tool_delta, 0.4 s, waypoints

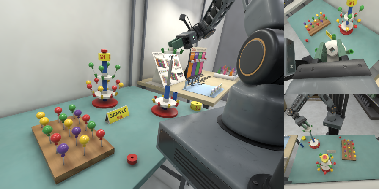R 152 5 764, -86 46 -22, -26 -1 97, 31. Base. Camera 365, 2 34 94, 100 -7 0

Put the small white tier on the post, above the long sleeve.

R412493546501500500470 B500500500
